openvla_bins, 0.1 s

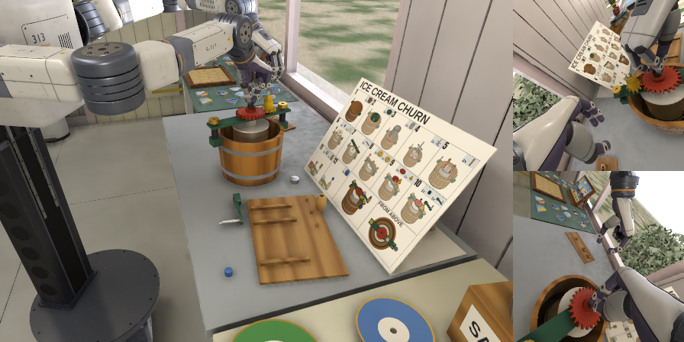R -18 -200 951, 0 84 54, 47 -48 74, 0, tips 14 43 124, 23 47 125, 5 48 123, -10 40 64, -21 39 58. L 31 -300 1093, 0 85 53, -84 -29 46, 34, tips 15 -22 124, 24 -71 125, 6 -71 126, -10 -40 66, -22 -39 59. Base. Camera 1341, 0 -85 -53

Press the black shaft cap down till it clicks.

128 130 129 128 128 128 2 128 129 126 127 127 127 128 128 128 128 128 127 129 128 127 128 128 128 128 128 128 91 128 128 128 128 128 128 128 128 128 128 128 128 128 128 128 128 128 128
